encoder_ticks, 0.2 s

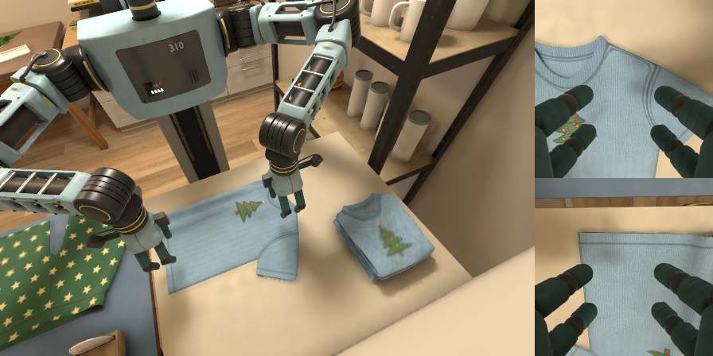R joints 80 46 -83 104 -97 92 60, 470 -175 110, 0 0 -100, -100 6 0, 47, tips 19 -32 131, 19 31 131, -19 32 131, -19 -31 131. L joints 104 34 -113 96 -79 74 55, 490 133 111, 0 0 -100, 100 -6 0, 47, tips 18 32 131, 19 -32 131, -19 -32 131, -19 31 131. Torso joints 652. Base. Camera 797 -22 643, -58 22 -78, 43 90 -7
2955,2572,1109,3226,944,3094,2735,47,19,-32,131,19,31,131,-19,32,131,-19,-31,131,3235,2436,764,3139,1144,2895,2669,47,18,32,131,19,-32,131,-19,-32,131,-19,31,131,652,0,0,2048

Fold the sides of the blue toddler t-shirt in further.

2925,2569,1091,3214,915,3058,2729,47,19,-32,131,19,32,131,-19,31,131,-19,-31,131,3201,2428,747,3131,1116,2860,2674,47,18,32,131,19,-32,131,-19,-32,131,-19,31,131,652,0,0,2048
